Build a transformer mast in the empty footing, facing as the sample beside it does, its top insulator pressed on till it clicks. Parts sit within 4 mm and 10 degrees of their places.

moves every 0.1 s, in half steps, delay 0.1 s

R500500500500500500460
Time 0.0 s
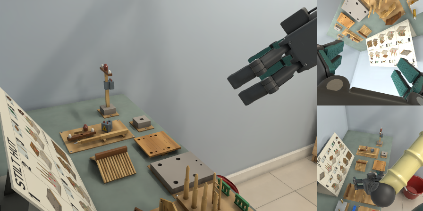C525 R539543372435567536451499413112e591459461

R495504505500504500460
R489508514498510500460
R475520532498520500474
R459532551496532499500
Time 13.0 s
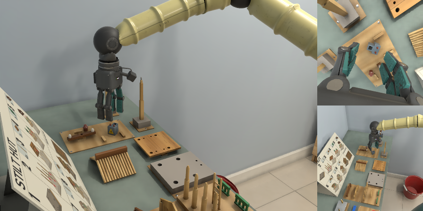C525 R464610475500600498463498407060e570516520

R524518485502508498500
R528524481502508498500
R520528484502506498500
R510530490
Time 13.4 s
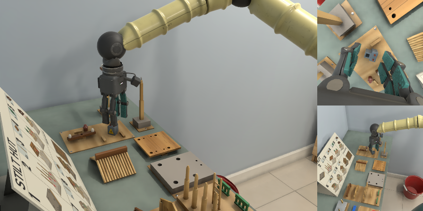C525 R469615472501600500459500409053e571516519

R505532497
R502530500
R500522500
R500514498
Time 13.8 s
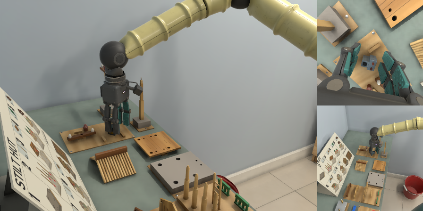C525 R469621472501600500458501409053e569518519

hold
hold
R500498500500500500460
R500500500500500500460
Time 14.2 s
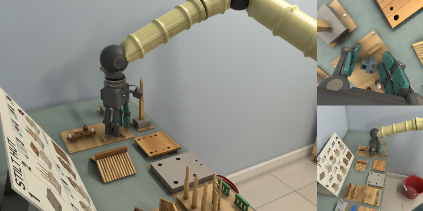C525 R470622472501600500458501409053e569518519

R500500500500500500460
R500500500500500500465
hold
hold
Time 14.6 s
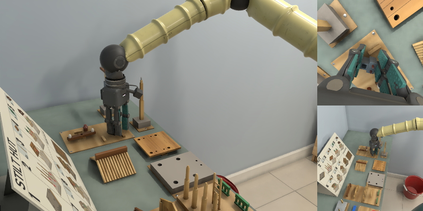C525 R469622472501600500458500409032e569518520

R500494498
R500484498
R502468498500492500500
R508454500502482500500
R515442499502468498500
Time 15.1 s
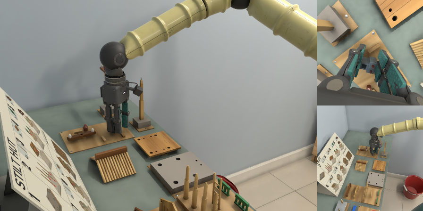C525 R470617472501600500462501407032e571516520

R518436500504454499500
R520434500504442501500
R524434501506436499500
R524434503506436499500
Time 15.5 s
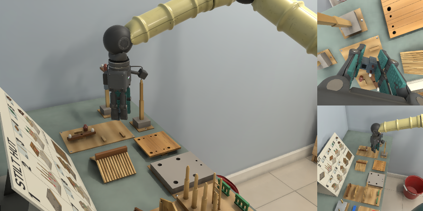C525 R474604472500600503498503400032e577512523

R522438504506434499500
R521440508504434499500
R522444513504434499500
R519444514506434499500
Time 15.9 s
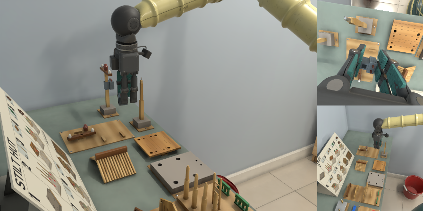C525 R479590473497600507545507411032e584509527

R519448514506434499500
R519452516506434499500
R518458520504434499500
R516464522504434499500
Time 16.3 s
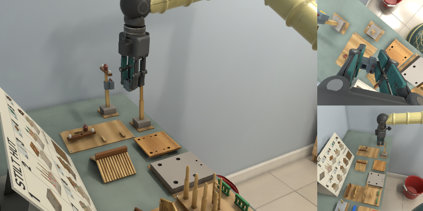C525 R483580477493599509582510444032e592509531

R515468524506434501500
R515472528506434501500
R514478530506434499500
R513488533504434499500
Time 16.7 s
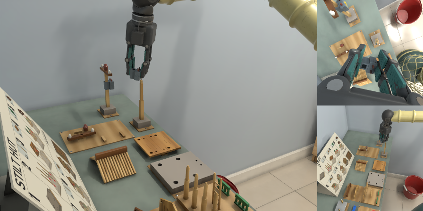C525 R486573483489599508599512490032e598512537

R511494535506436499500
R511498533506442501500
R508502528504450501500
R506504520502464498500
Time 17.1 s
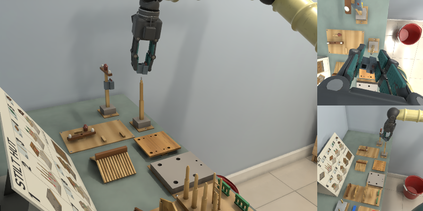C525 R489572490485599506593512535032e604517542

R503504513502478498500
R501502504502490500500
R500500500
hold
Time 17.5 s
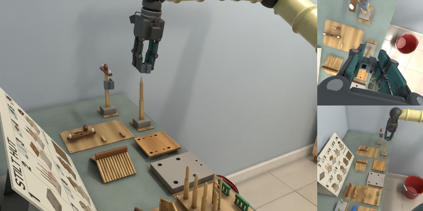C525 R490573492485599505587511549032e606519544

R500500500500500500500
hold
hold
hold
hold
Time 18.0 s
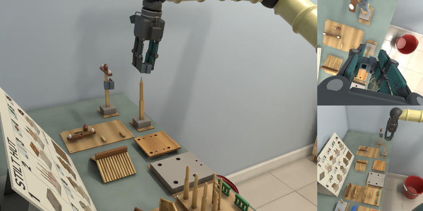C525 R490573493485599505587511549032e606519544

hold
R498498498
hold
R500498498
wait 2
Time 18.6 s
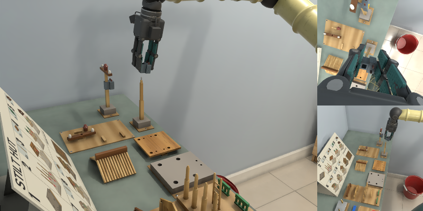C525 R490573492485599505587511549032e606518544

R498502498
R498508498
R500516498
R500522500
